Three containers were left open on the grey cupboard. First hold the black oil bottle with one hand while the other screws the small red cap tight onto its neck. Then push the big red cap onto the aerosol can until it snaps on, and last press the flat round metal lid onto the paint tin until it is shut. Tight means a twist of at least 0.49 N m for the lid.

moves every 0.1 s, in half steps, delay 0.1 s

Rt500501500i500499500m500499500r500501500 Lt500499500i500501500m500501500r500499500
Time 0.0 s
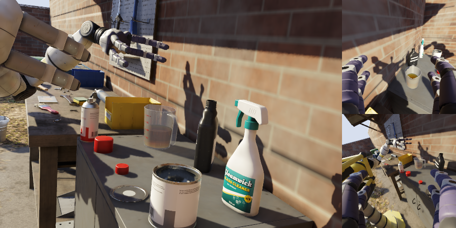C512 R428509412502526597597522492202t529383735i529616735m471616735r471384735e374578277 L474514603579521442440508421202t529617735i529383734m471383734r471617734e317571667

R508504503500502500500t500512500i500488500m500488500r500512500 L506502496498504499500t500488500i500512500m500512500r500488500
R520510509499504497500 L517506487497510497500i500512500m500512500r500488500
R542522519497508497500t500510499i500490499m500490499r500511499 L537512473496522494500t500490500i500511500m500511500r500489500
R566534528496512494500t500506499i500490499m500490499r500510499 L555518458493534491500t500494500i500511500m500511500r500489500
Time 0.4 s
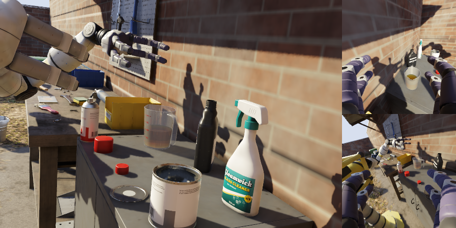C512 R431510413504527596597521490184t529395735i529605735m471605735r471395735e375578278 L476514601576519438435509424185t529605735i529395735m471395735r471605735e319571667

R581540534494516494500t500505500i500489500m500489500r500511500 L569524444488542491500t500495500i500511500m500511500r500489500
R586544538494518494500t500506500i500488500m500488500r500512500 L574528435488542491500t500494500i500511500m500511500r500489500e595458513
R583542534494518494500t500508500i500488500m500488500r500512500 L569528432489538494500t500493500i500511500m500511500r500489500e593436514
R576540532495518492500t500508500i500488500m500488500r500512500 L562530429494534498500t500492500i500511500m500511500r500489500
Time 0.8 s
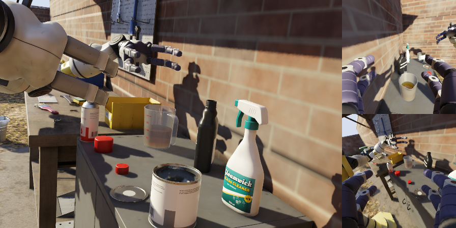C512 R449519421514531594597516480162t529403734i529591735m471591735r471409735e380579282 L489519587553509416415509447164t529597735i529408735m471408735r471592735e337565670

R565534526496516494500t500508500i500488500m500488500r500512500 L550526437498526499500t500492500i500511500m500511500r500489500
R539520514497512497500t500508500i500488500m500488500r500512500 L530516460500512500500t500492500i500511500m500511500r500489500
R515508505499508497500t500509500i500488500m500488500r500512500 L511508481499502502500t500491500i500512500m500512500r500489500
R505502504t500510500i500488500m500488500r500512500 L502504490501500503500t500491500i500512500m500512500r500488500
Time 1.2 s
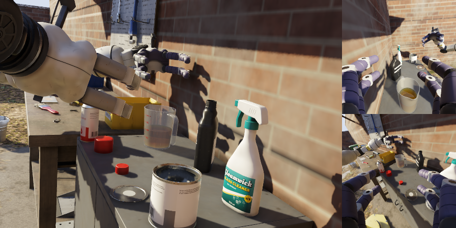C512 R461525426522533592595513473136t529414734i529576734m471576734r471425734e384579286 L498523576537507408407508463139t529587735i529422735m471422735r471578735e353548672

R508504503t500510500i500488500m500488500r500512500 L503506492t500491500i500512500m500512500r500488500
R510506502t500510500i500490500m500490500r500505500 L505506491502500501500t500490500i500512500m500512500r500488500
R508504503499502497500t500510500i500495500m500495500r500505500 L502502490t500490500i500512500m500512500r500488500
R509504505t500511500i500497500m500497500r500504500 L503502491502502501500t500490500i500512500m500512500r500488500
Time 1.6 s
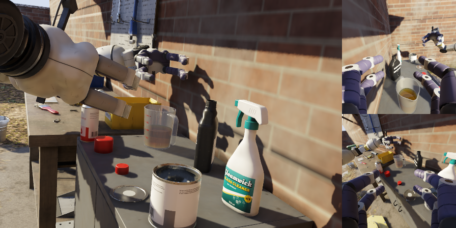C512 R462526426524533591595512471109t529427734i529562734m471562734r471436734e384580286 L498524574537508407407508464111t529574735i529437735m471437735r471563735e354546672

R509504505498504499500t500511500i500498500m500498500 L505504491t500489500i500512500m500512500r500488500
R508506503t500503500i500491499m500491499r500508499 L506504489500502500500t500489500i500512500m500512500r500488500
R506504502t500501500i500499500m500499500r500501500 L503504491500502500500t500488500i500512500m500512500r500488500
R509504503t500502500 L505502491502502501500t500488500i500505500m500505500r500494500
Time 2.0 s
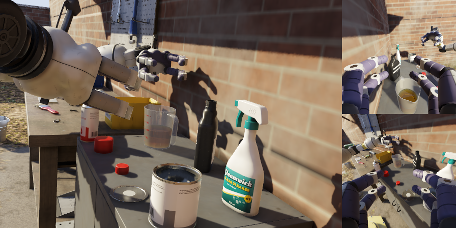C512 R464527427526534591594511469094t529437734i529557734m471557734r471442734e385579287 L499525572535509407406508465082t529560735i529452735m471452735r471548735e356543672

R509504503500502500500 L505504491502502501500t500488500i500505500m500505500r500494500
R509504503 L504504489502504501500t500487500r500497500
R508504503499502497500t500501500 L504504489t500496499i500508499m500508499r500492499
R509504503499502497500 L505504491t500498500i500501500m500501500r500499500
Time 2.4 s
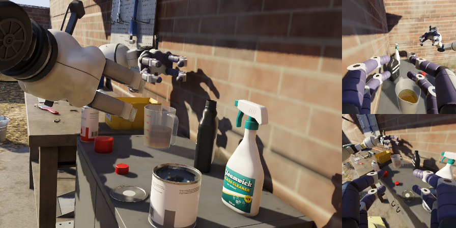C512 R466528428527534590594511468094t529440734i529559734m471559734r471441734e385580288 L500526570533510406406508468060t529544735i529459735m471459735r471541735e358538672

R509504503 L503504491500502500500t500497500e510498497
R509504505500502500500 L503502491e511500498
R509506503e503504503 L504502489502504501500t500498500e514500497
R508508503498504499500e502500501 L504508489e514500497
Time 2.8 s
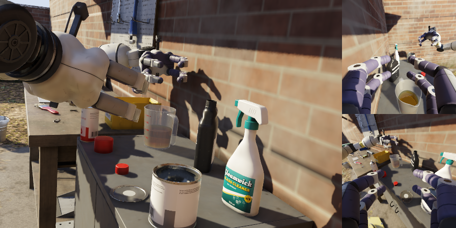C512 R468529429528534590594510467094t529440734i529559734m471559734r471441734e386579288 L501527568532510406405508469056t529541735i529460735m471460735r471540735e360536672

R509502503e500496500 L506502489502502501500e513498498
R509504505 L504506489504502501500e511494498
R513506505500502500500 L503506486e511494498
R513508505 L504506484504500501500e507498498
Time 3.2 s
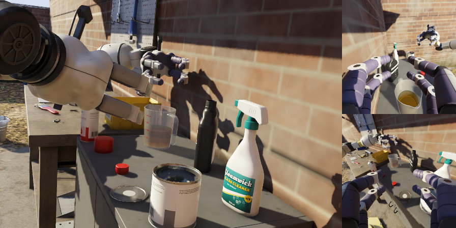C512 R470530430529535589593509466094t529440734i529559734m471559734r471440734e387579289 L502528565530512405405507471056t529541735i529459735m471459735r471540735e363536671

R512504507499504497500 L503504486504500501500
R512506507 L503504486504502501500
R512508507 L504508484504502501500
R513508505498502499500 L504506484504500501500
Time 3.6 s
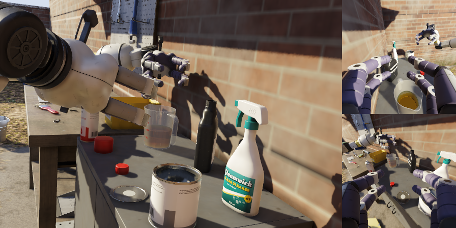C512 R473532431531535588593508464094t529440734i529559734m471559734r471440734e388579290 L502529562529514405404507472056t529541735i529459735m471459735r471540735e365538670

R511506504498504499500 L500504483504500501500
R513506505 L502504484504502501500
R515506505498504499500 L504506484504502501500e518530492
R515508505 L504508484504500501500e518526492
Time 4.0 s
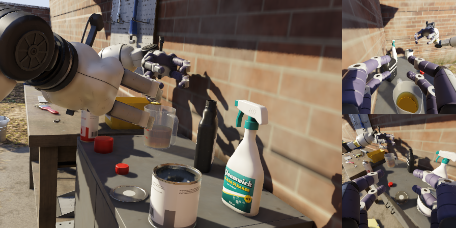C512 R476533432533536587592508462094t529440734i529559734m471559734r471440734e389579291 L503530558528517405404507473056t529541735i529459735m471459735r471540735e368543669

R511506506 L501504485504500501500e515520493
R512508507499504497500 L500506481506500502500e515516493
R531516513497508497500 L498514463513498505500e520518490
R549524522497510497500 L491520442521496507500e528520487
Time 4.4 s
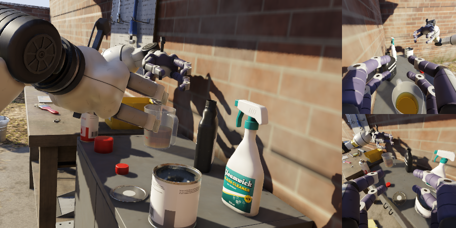C512 R480535434535537586591506460094t529440734i529559734m471559734r471440734e390579292 L503532554527522406404506474056t529541735i529459735m471459735r471540735e372548667

R558530527495510496500 L490522428526492510500e533510486
R554532532495512496500 L486522433528488510500e526486492
R549530541495514496500 L478520437528486510500
R540528542495512496500 L472518441528484510500
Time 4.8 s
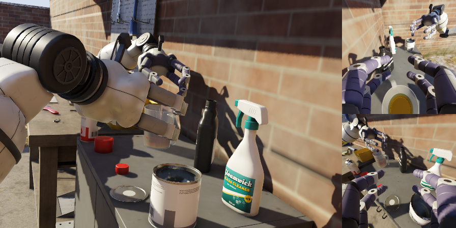C512 R492542440542539582588503453094t529440734i529559734m471559734r471440734e395579298 L500538540530542414405505468056t529541735i529459735m471459735r471540735e379550664

R528520534495510496500 L470520442529482513500
R517514523496508499500 L468518442529480515500
R508506513 L465516443531478515500
L467518443530478517500
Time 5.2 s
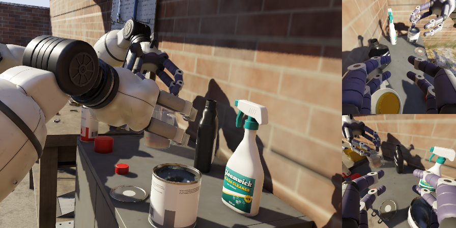C512 R498546447547541578586500449094t529440734i529559734m471559734r471440734e400579304 L494543528537562431411503455056t529541735i529459735m471459735r471540735e388547661

L467518443529478519500
R499500497 L464520440530478524500
L461522437533474527500
L462522435532474529500
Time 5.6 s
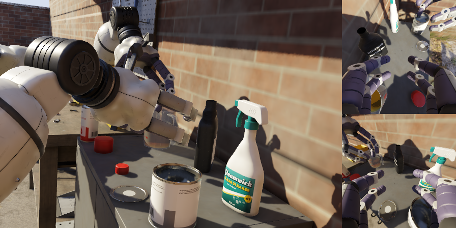C512 R498546447547541578585500448094t529440734i529559734m471559734r471440734e400579305 L487548517537580453420502440056t529541735i529459735m471459735r471540735e410547647

L461522433531474531500
L459526430532472535500
L460528428531472537500e598434370
L460530428529472538500e574410389
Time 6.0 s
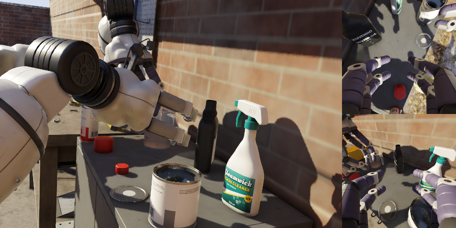C512 R498546447547541578586500448094t529440734i529559734m471559734r471440734e400579305 L478554504525595479435500424056t529541735i529459735m471459735r471540735e436540622

Re500504500 L459532432526472539500e554400405
L463548438521474537500e535418426
L471560445516476533500e522430440
L479560465507484522500e507454475
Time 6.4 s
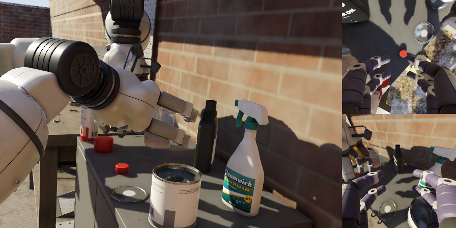C512 R498546447547541578585500448094t529440734i529559734m471559734r471440734e400579305 L468564490500600502453502412056t529541735i529459735m471459735r471540735e448521600

L490546486499494508500e495472502
L496522499e491488520
R497502501 Le493504519
hold
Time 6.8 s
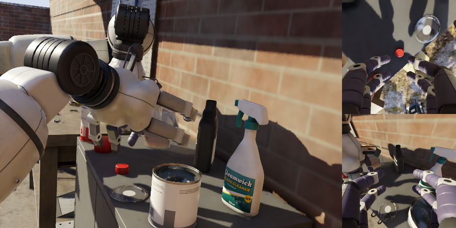C512 R498546447547541578585500448094t529440734i529559734m471559734r471440734e400579305 L466572487493600505458502409056t529541735i529459735m471459735r471540735e450512596

L500500500497500501500
hold
hold
hold
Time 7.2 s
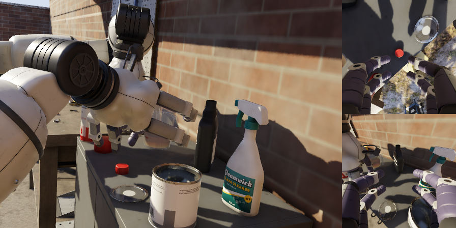C512 R498546447547541578585500448094t529440734i529559734m471559734r471440734e400579305 L466572487492600504458500409056t529541735i529459735m471459735r471540735e449513597

hold
L500512500e497494501
L498526499t500495500i500505500m500505500r500496500e495492509
L497542501t500493499i500510498m500509498r500491498e492480510
L498550499t500496500i500504500m500504500r500496500e493486512
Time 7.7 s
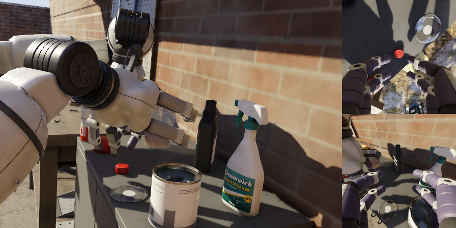C512 R498546447547541578585500448094t529440734i529559734m471559734r471440734e400580305 L466576487492600504458500409051t529538735i529462735m471462735r471538735e449512597

L497554501t500492498i500511497m500511497r500489497e497506509
L499550502t500501500i500498501m500499501r500502501e498520510
L501538503e498520510
L500526500t500504501e499514508
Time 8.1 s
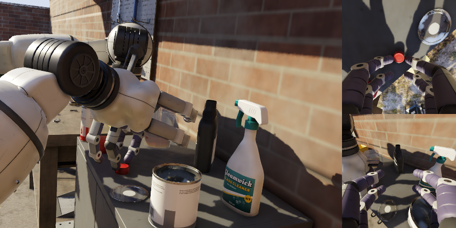C512 R498546447547541578585500448094t529440734i529559734m471559734r471440734e400580305 L466587487492600504458500409040t529534734i529468734m471468734r471532734e448512599

L498514499e499504502
L500504500m500499500e499502502
Le499502502
Lt500495500i500506500m500506500r500494500
